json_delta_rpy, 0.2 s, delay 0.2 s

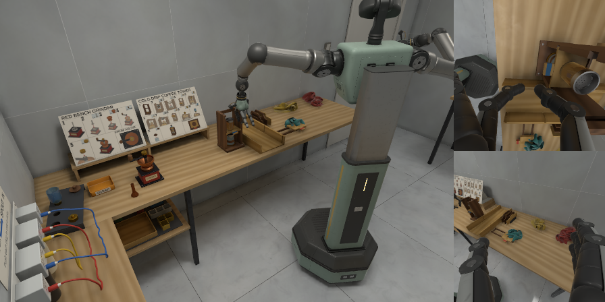R 520 -337 569, 51 79 -35, 85 -52 6, 126, tips 0 -75 145, 23 74 147, 0 74 147, -23 74 147. L 272 630 243, 5 4 -100, 87 49 7, 14, tips 0 17 145, 23 -103 129, 0 -15 146, -23 -102 129. Base. Camera -1318 809 997, 85 -5 -52, -7 -100 -3

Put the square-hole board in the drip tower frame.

{"right": {"position": {"x": 0.8, "y": -4.4, "z": -1.5}}, "left": {"position": {"x": 0.9, "y": -2.7, "z": 1.7}, "rotation": {"roll": 0.2, "pitch": 0.0, "yaw": 0.0}}, "base": {"forward": 16.2, "left": -45.2, "turn_left": 5.0}}
